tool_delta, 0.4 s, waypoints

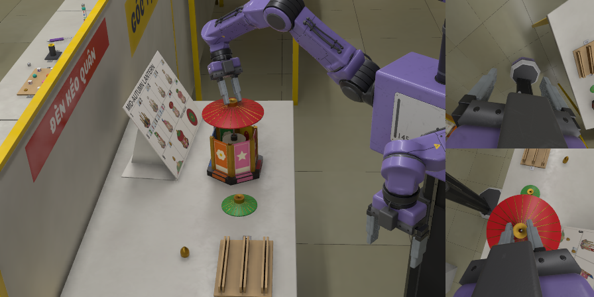R -17 980 1815, 20 81 -55, -94 0 -35, 30. L 305 912 1027, 0 100 0, -69 0 73, 94. Base. Camera 1239, -3 54 84, 100 5 0

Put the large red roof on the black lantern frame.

R465501547499500502496 L500500500 B500500500
